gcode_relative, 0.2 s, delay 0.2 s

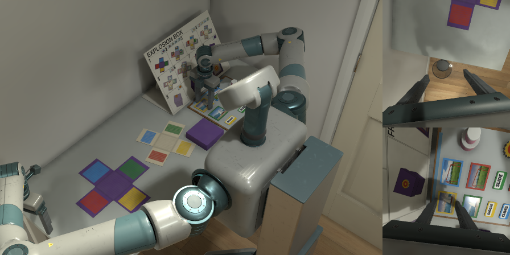R 550 -417 19, 0 0 -100, -100 -1 0, 57. L 555 466 120, -1 0 -100, -94 -35 0, 110. Base. Camera -356 746 1431, 44 -52 -73, -77 -64 0

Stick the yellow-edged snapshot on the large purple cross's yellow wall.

T1 G91 G1 X-4.1 Y19.2 Z34.0 A-0.2 B0.2 C6.1 S46.8
T2 G91 G1 X-0.2 Y-0.4 Z0.3
